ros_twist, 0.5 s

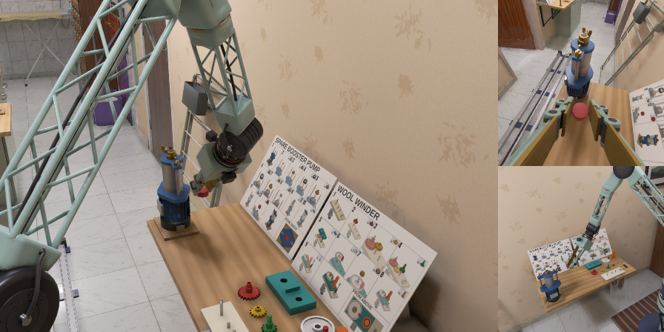R 837 19 241, 46 53 -71, 76 -65 0, 35. Base. Camera -425 -557 913, 87 29 -40, 32 -95 0

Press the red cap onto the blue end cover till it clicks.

twist: {linear: {x: 0.073, y: 0.101, z: 0.182}, angular: {x: 0.00, y: 0.00, z: 0.00}}
gripper: {position: 0.026}
cmd_vel: {linear: {x: 0.000, y: 0.000}, angular: {z: 0.000}}
